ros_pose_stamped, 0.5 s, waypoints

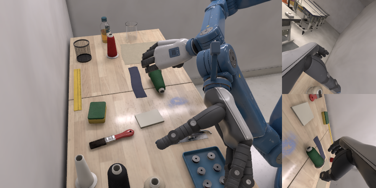R 594 277 110, 49 -50 -71, 71 70 0, 100, tips 21 6 177, 30 127 178, 6 127 178, -18 128 173, -39 129 154. L 257 768 261, 26 89 -38, 96 -19 21, 136, tips 21 15 175, 30 -148 177, 6 -149 178, -18 -150 173, -40 -147 146. Camera 204 1043 687, 41 -64 -65, -84 -54 -1
right_pose: {position: {x: 0.5941, y: 0.2775, z: 0.1096}, orientation: {x: 0.356, y: 0.855, z: -0.146, w: 0.348}}
right_gripper: {position: 0.0999}
right_thumb: {thumb_x: 0.0214, thumb_y: 0.0059, thumb_z: 0.1767}
right_index: {index_x: 0.0297, index_y: 0.1271, index_z: 0.1784}
right_middle: {middle_x: 0.0057, middle_y: 0.1272, middle_z: 0.1779}
right_ring: {ring_x: -0.0177, ring_y: 0.1282, ring_z: 0.1726}
right_little: {little_x: -0.0385, little_y: 0.1285, little_z: 0.1544}
left_pose: {position: {x: 0.2568, y: 0.7682, z: 0.2612}, orientation: {x: -0.601, y: -0.572, z: -0.483, w: 0.281}}
left_gripper: {position: 0.1363}
left_thumb: {thumb_x: 0.0213, thumb_y: 0.0155, thumb_z: 0.1753}
left_index: {index_x: 0.0299, index_y: -0.1485, index_z: 0.1770}
left_middle: {middle_x: 0.0056, middle_y: -0.1490, middle_z: 0.1779}
left_ring: {ring_x: -0.0178, ring_y: -0.1499, ring_z: 0.1726}
left_little: {little_x: -0.0399, little_y: -0.1470, little_z: 0.1459}

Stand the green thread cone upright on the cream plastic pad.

right_pose: {position: {x: 0.5973, y: 0.2826, z: 0.0873}, orientation: {x: 0.357, y: 0.854, z: -0.147, w: 0.348}}
right_gripper: {position: 0.0897}
right_thumb: {thumb_x: 0.0214, thumb_y: 0.0109, thumb_z: 0.1767}
right_index: {index_x: 0.0298, index_y: 0.1232, index_z: 0.1784}
right_middle: {middle_x: 0.0058, middle_y: 0.1213, middle_z: 0.1779}
right_ring: {ring_x: -0.0177, ring_y: 0.1220, ring_z: 0.1726}
right_little: {little_x: -0.0395, little_y: 0.1245, little_z: 0.1554}
left_thumb: {thumb_x: 0.0213, thumb_y: 0.0154, thumb_z: 0.1753}
